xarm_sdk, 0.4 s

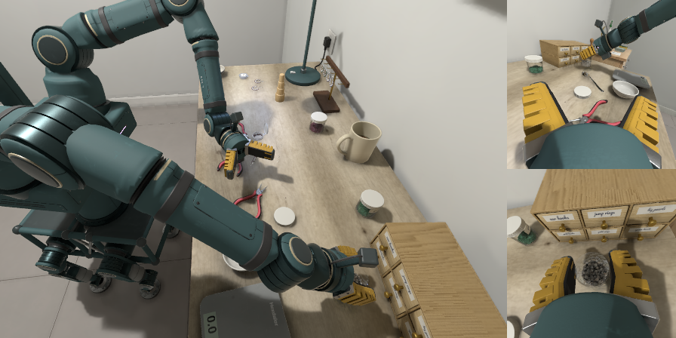R 848 -297 74, 77 19 -61, 23 -97 0, 47. L 622 -51 94, 63 -78 -4, -78 -63 0, 87. Camera 664 -483 565, -6 67 -74, 99 10 1
right.set_servo_cartesian([848.1, -296.7, 73.5, -179.8, -52.3, 13.3])
right.set_gripper_position(456)
left.set_servo_cartesian([622.0, -51.2, 94.3, -179.4, -87.9, -51.7])
left.set_gripper_position(850)

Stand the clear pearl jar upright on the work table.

right.set_servo_cartesian([849.8, -299.4, 50.9, -179.9, -52.4, 11.6])
right.set_gripper_position(412)
left.set_servo_cartesian([621.6, -51.1, 94.4, -178.8, -88.0, -52.4])
